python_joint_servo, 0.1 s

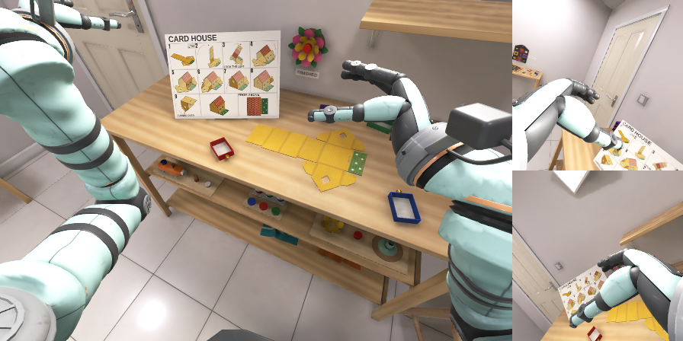R joints 52 14 -22 142 41 -98 137, 433 22 395, 30 95 -11, 95 -28 13, 81, tips 13 -10 103, 18 89 104, 3 90 105. L joints 53 31 24 140 40 -137 128, 469 404 453, 97 0 -25, -6 -97 -22, 73, tips 13 3 105, 18 -81 106, 3 -82 105. Torso joints 209. Base. Camera 161 27 547, 61 24 -76, 31 -95 -5
right.servo_j([0.914, 0.248, -0.384, 2.481, 0.717, -1.713, 2.394])
right.gripper.move(0.081)
right.move_thumb(0.013, -0.010, 0.103)
right.move_index(0.018, 0.089, 0.104)
right.move_middle(0.003, 0.090, 0.105)
left.servo_j([0.921, 0.543, 0.423, 2.452, 0.703, -2.391, 2.240])
left.gripper.move(0.073)
left.move_thumb(0.013, 0.003, 0.105)
left.move_index(0.018, -0.081, 0.106)
left.move_middle(0.003, -0.082, 0.105)
torso.move(0.209)
base.move(0.000, 0.000, 0.000)

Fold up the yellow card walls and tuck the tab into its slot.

right.servo_j([0.889, 0.302, -0.418, 2.441, 0.668, -1.604, 2.296])
left.servo_j([0.786, 0.733, 0.408, 2.392, 0.777, -2.023, 2.026])
left.gripper.move(0.053)
left.move_thumb(0.013, -0.009, 0.105)
left.move_index(0.018, -0.070, 0.106)
left.move_middle(0.003, -0.070, 0.105)
